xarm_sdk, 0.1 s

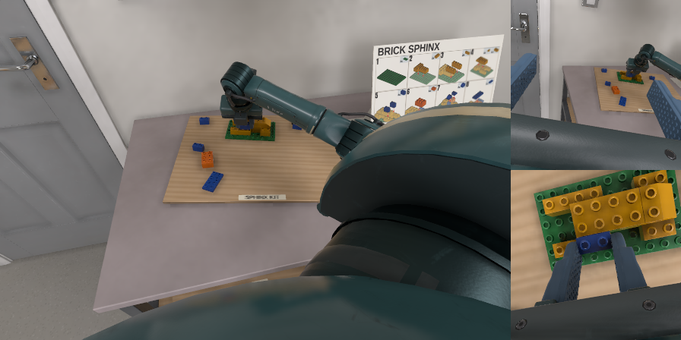R 548 -450 60, 31 -34 -89, -74 -67 0, 30. L 310 242 435, 65 -76 -7, -76 -65 -5, 110. Base. Head -44 47. Camera 87 -55 493, 50 -47 -73, -69 -72 0
right.set_servo_cartesian([547.7, -450.2, 59.6, -179.9, -27.0, -47.9])
right.set_gripper_position(235)
left.set_servo_cartesian([309.6, 241.7, 435.1, -145.7, -85.2, -83.8])
left.set_gripper_position(850)
base.move(0.0, 0.0, 0.0)
head.move(-43.7, 46.6)

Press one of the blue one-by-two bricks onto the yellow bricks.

right.set_servo_cartesian([547.6, -450.4, 57.1, -180.0, -27.0, -47.9])
right.set_gripper_position(166)
left.set_servo_cartesian([310.0, 241.6, 434.9, -146.1, -85.2, -83.4])
base.move(-0.2, 0.1, 0.0)
head.move(-43.6, 46.5)
